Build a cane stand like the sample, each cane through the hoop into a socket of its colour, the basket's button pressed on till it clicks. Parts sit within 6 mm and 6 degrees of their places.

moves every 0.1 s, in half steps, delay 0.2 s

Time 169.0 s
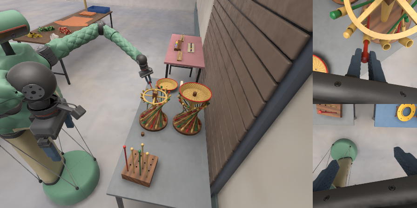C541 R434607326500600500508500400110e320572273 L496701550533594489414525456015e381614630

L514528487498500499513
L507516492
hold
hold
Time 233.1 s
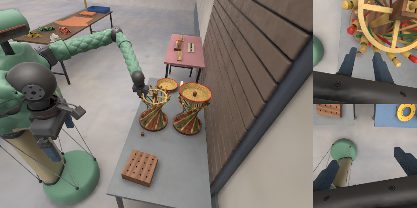C541 R434607326500600500508500400110e320572273 L484696497514596525597492476034e422614593

L518444596500482491500
L519466604500482491503
L522486607500484491500
L520504611499484490500
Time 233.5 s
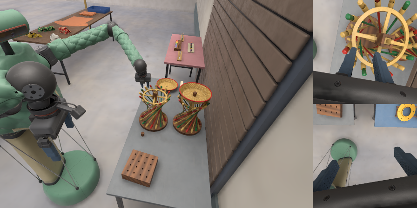C541 R434607326500600500508500400110e320572273 L489682514516595526598486488034e412607603

L517518607499484490500e458518543
L516526604500484491500e465518536
L516532604500484491500e466524534
L516540600499484490500e470532529
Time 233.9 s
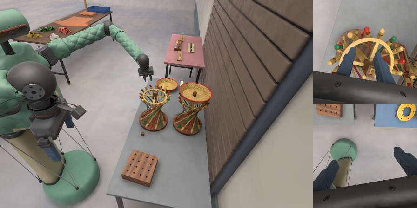C541 R434607326500600500508500400110e320572273 L494684537520594528598479501037e401609615

L516546600499484488500e472530526
L517550598499484488500
L517554598499484490500
L517558595499484490500
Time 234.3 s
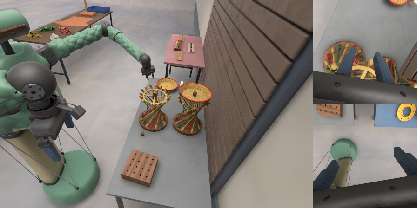C541 R434607326500600500508500400110e320572273 L498693559523593530595472512037e393614623

L515560594499484488500
L517562591499484488500
L517562586497486489500e494532506
L518564585497486489500e495528504
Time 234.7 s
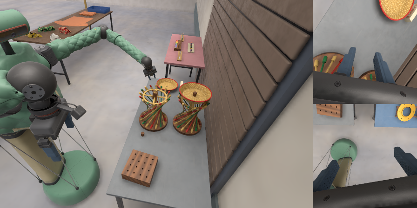C541 R434607326500600500508500400110e320572273 L503707579526591532591466524037e386622628

L518566585499484490500e503530499
L519568583499484490500
L520572581498484487500
L519572578498486487500
